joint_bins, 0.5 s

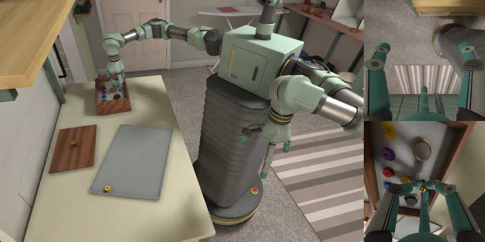R joints 67 85 -71 85 -124 104 10, 383 -607 100, 0 0 -100, -74 67 0, 11, tips 0 -15 146, 9 5 146, -13 9 146. L joints 102 60 -82 129 -117 124 -62, 363 268 240, 0 0 -100, 0 -100 0, 142, tips 0 82 147, 71 -41 147, -71 -41 147. Torso joints 391. Base. Camera 870 397 764, -53 -53 -66, -72 69 3

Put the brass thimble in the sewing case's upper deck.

128 127 128 126 129 129 128 0 128 128 128 128 128 128 128 128 128 128 128 128 128 128 128 128 255 128 128 128 128 128 128 128 128 128 128 128 128 128
